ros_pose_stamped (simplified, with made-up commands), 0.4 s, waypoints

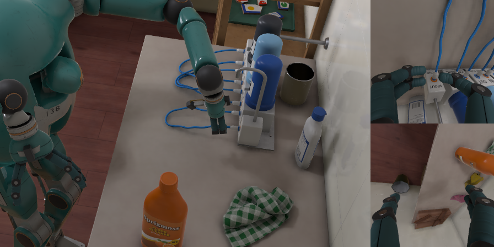R 345 -335 284, 41 -12 -90, 74 62 25, 126, tips 0 -75 146, 12 74 147, -12 74 147. L 548 243 89, 16 31 -94, -42 88 22, 21, tips 0 20 130, 12 -19 131, -12 -19 131. Camera 861 -944 1309, -24 66 -71, 90 43 9
right_pose: {position: {x: 0.3454, y: -0.3346, z: 0.2845}, orientation: {x: 0.432, y: 0.875, z: 0.037, w: 0.215}}
right_gripper: {position: 0.1261}
right_thumb: {thumb_x: 0.0000, thumb_y: -0.0749, thumb_z: 0.1456}
right_index: {index_x: 0.0115, index_y: 0.0737, index_z: 0.1467}
right_middle: {middle_x: -0.0115, middle_y: 0.0737, middle_z: 0.1467}
left_pose: {position: {x: 0.5478, y: 0.2434, z: 0.0885}, orientation: {x: -0.201, y: 0.963, z: 0.140, w: 0.111}}
left_gripper: {position: 0.0215}
left_thumb: {thumb_x: 0.0000, thumb_y: 0.0198, thumb_z: 0.1295}
left_index: {index_x: 0.0115, index_y: -0.0186, index_z: 0.1307}
left_middle: {middle_x: -0.0115, middle_y: -0.0189, middle_z: 0.1306}

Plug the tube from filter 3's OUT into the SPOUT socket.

right_pose: {position: {x: 0.3456, y: -0.3345, z: 0.2845}, orientation: {x: 0.432, y: 0.875, z: 0.037, w: 0.215}}
right_index: {index_x: 0.0115, index_y: 0.0736, index_z: 0.1468}
right_middle: {middle_x: -0.0115, middle_y: 0.0736, middle_z: 0.1468}
left_pose: {position: {x: 0.4442, y: 0.1664, z: 0.1527}, orientation: {x: -0.198, y: 0.952, z: -0.075, w: 0.222}}
left_gripper: {position: 0.0214}
left_thumb: {thumb_x: 0.0000, thumb_y: 0.0204, thumb_z: 0.1295}
left_index: {index_x: 0.0115, index_y: -0.0185, index_z: 0.1306}
left_middle: {middle_x: -0.0115, middle_y: -0.0193, middle_z: 0.1312}
